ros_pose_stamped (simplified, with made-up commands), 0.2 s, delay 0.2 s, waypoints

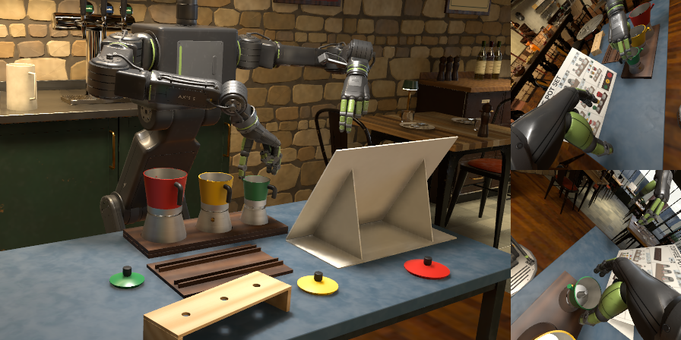R 469 -68 152, 0 -1 -100, -3 100 -1, 85, tips 15 -4 125, 24 96 126, 6 97 126, -10 40 66, -21 39 60. L 472 248 251, -1 1 -100, -64 77 1, 86, tips 15 4 124, 24 -97 125, 6 -97 125, -10 -40 66, -21 -39 59. Base. Camera 1649 -1083 567, -74 63 -26, 64 77 6
right_pose: {position: {x: 0.4685, y: -0.0681, z: 0.1519}, orientation: {x: -0.017, y: 1.000, z: -0.003, w: 0.002}}
right_gripper: {position: 0.0854}
right_thumb: {thumb_x: 0.0149, thumb_y: -0.0035, thumb_z: 0.1247}
right_index: {index_x: 0.0239, index_y: 0.0964, index_z: 0.1255}
right_middle: {middle_x: 0.0059, middle_y: 0.0973, middle_z: 0.1255}
right_ring: {ring_x: -0.0099, ring_y: 0.0401, ring_z: 0.0658}
right_little: {little_x: -0.0212, little_y: 0.0395, little_z: 0.0596}
left_pose: {position: {x: 0.4717, y: 0.2477, z: 0.2507}, orientation: {x: 0.341, y: -0.940, z: -0.003, w: 0.002}}
left_gripper: {position: 0.0856}
left_thumb: {thumb_x: 0.0155, thumb_y: 0.0036, thumb_z: 0.1244}
left_index: {index_x: 0.0238, index_y: -0.0969, index_z: 0.1254}
left_middle: {middle_x: 0.0060, middle_y: -0.0971, middle_z: 0.1252}
left_ring: {ring_x: -0.0099, ring_y: -0.0405, ring_z: 0.0660}
left_little: {little_x: -0.0211, little_y: -0.0391, little_z: 0.0593}
base: {forward: 0.0000, left: 0.0000, turn_left: 0.000}

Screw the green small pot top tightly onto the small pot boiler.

right_pose: {position: {x: 0.4687, y: -0.0669, z: 0.1291}, orientation: {x: -0.348, y: 0.938, z: 0.000, w: 0.000}}
right_gripper: {position: 0.0857}
right_thumb: {thumb_x: 0.0149, thumb_y: -0.0031, thumb_z: 0.1249}
right_index: {index_x: 0.0240, index_y: 0.0973, index_z: 0.1258}
right_middle: {middle_x: 0.0058, middle_y: 0.0978, middle_z: 0.1253}
right_little: {little_x: -0.0209, little_y: 0.0396, little_z: 0.0589}
left_pose: {position: {x: 0.4715, y: 0.2485, z: 0.2502}, orientation: {x: 0.341, y: -0.940, z: -0.003, w: 0.002}}
left_gripper: {position: 0.0863}
left_thumb: {thumb_x: 0.0154, thumb_y: 0.0046, thumb_z: 0.1245}
left_index: {index_x: 0.0238, index_y: -0.0970, index_z: 0.1254}
left_middle: {middle_x: 0.0069, middle_y: -0.0980, middle_z: 0.1251}
left_ring: {ring_x: -0.0099, ring_y: -0.0405, ring_z: 0.0662}
left_little: {little_x: -0.0208, little_y: -0.0391, little_z: 0.0593}
base: {forward: 0.0004, left: -0.0002, turn_left: 0.000}
